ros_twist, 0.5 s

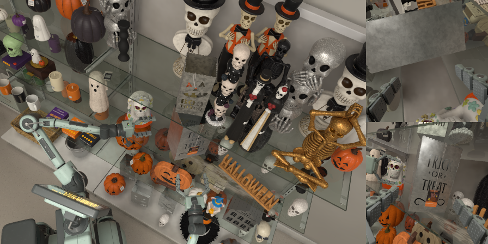R 603 58 1196, 20 97 11, 98 -20 0, 116. L 495 357 1201, 99 2 -10, -10 1 -99, 116. Camera 193 -443 2412, 30 52 -80, 94 -30 16

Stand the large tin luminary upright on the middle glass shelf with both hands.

right_twist: {linear: {x: -0.004, y: -0.009, z: 0.000}, angular: {x: 0.00, y: 0.00, z: 0.00}}
right_gripper: {position: 0.116}
left_twist: {linear: {x: -0.013, y: -0.005, z: 0.003}, angular: {x: 0.00, y: 0.00, z: 0.00}}
left_gripper: {position: 0.116}
